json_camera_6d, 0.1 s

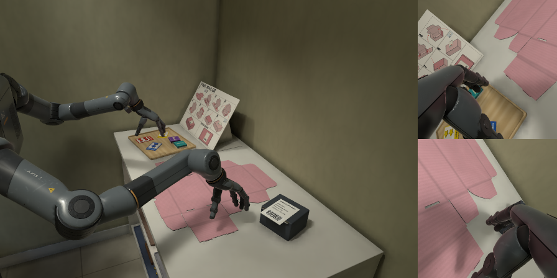R 58 234 949, 0 97 24, 77 -15 62, 96, tips 17 -13 122, 29 106 123, 6 107 125, -18 107 121. L -276 -26 1342, -13 86 49, -96 2 -29, 96, tips 17 13 122, 29 -106 123, 6 -107 125, -18 -107 121. Base. Camera 681, 3 -91 -42
{"right": {"position": [0.058, 0.234, 0.949], "rotation": [-0.636, -0.188, 0.748, 0.772, -0.150, 0.618], "gripper": 0.096, "thumb": [0.017, -0.013, 0.122], "index": [0.029, 0.106, 0.123], "middle": [0.006, 0.107, 0.125], "ring": [-0.018, 0.107, 0.121]}, "left": {"position": [-0.276, -0.026, 1.342], "rotation": [0.261, 0.502, -0.824, -0.957, 0.021, -0.290], "gripper": 0.096, "thumb": [0.017, 0.013, 0.122], "index": [0.029, -0.106, 0.123], "middle": [0.006, -0.107, 0.125], "ring": [-0.018, -0.107, 0.121]}, "base": [0.000, 0.000, 0.000]}

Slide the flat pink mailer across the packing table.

{"right": {"position": [0.058, 0.235, 0.949], "rotation": [-0.636, -0.189, 0.748, 0.771, -0.150, 0.618], "gripper": 0.096, "thumb": [0.017, -0.013, 0.122], "index": [0.029, 0.106, 0.124], "middle": [0.006, 0.107, 0.125], "ring": [-0.018, 0.107, 0.121]}, "left": {"position": [-0.234, 0.005, 1.343], "rotation": [0.226, 0.520, -0.824, -0.965, 0.004, -0.262], "gripper": 0.096, "thumb": [0.017, 0.013, 0.122], "index": [0.029, -0.106, 0.123], "middle": [0.006, -0.107, 0.125], "ring": [-0.018, -0.107, 0.121]}, "base": [0.000, 0.000, 0.000]}
